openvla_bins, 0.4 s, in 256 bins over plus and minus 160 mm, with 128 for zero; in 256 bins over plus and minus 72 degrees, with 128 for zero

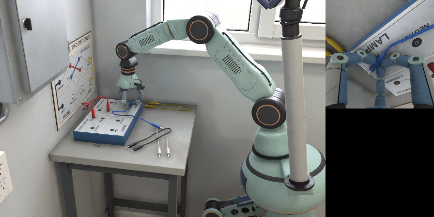R -147 -14 1497, -1 90 43, -97 10 -22, 9, tips 0 -16 131, 8 7 129, -8 7 129. Base. Camera 1465, 1 -90 -43

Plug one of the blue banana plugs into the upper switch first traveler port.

128 125 127 128 128 128 0 128 128 128 127 127 128 130 128 128 128 128 128
